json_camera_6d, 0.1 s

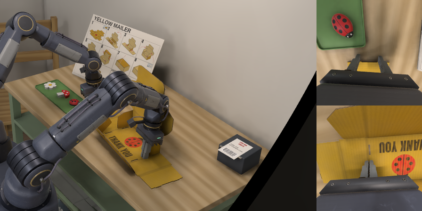R -50 184 1915, -20 88 42, -55 -46 70, 3. L -264 6 2186, 1 83 56, 86 -29 43, 54. Base. Camera 1161, 7 -86 -51
{"right": {"position": [-0.050, 0.184, 1.915], "rotation": [-0.813, 0.089, -0.576, -0.546, -0.461, 0.699], "gripper": 0.003}, "left": {"position": [-0.264, 0.006, 2.186], "rotation": [-0.518, -0.472, 0.713, 0.855, -0.295, 0.426], "gripper": 0.054}, "base": [0.000, 0.000, 0.000]}

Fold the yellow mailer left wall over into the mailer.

{"right": {"position": [-0.055, 0.198, 1.923], "rotation": [-0.808, 0.078, -0.584, -0.549, -0.461, 0.697], "gripper": 0.000}, "left": {"position": [-0.261, 0.009, 2.181], "rotation": [-0.543, -0.451, 0.708, 0.838, -0.343, 0.424], "gripper": 0.054}, "base": [0.000, 0.000, -0.001]}
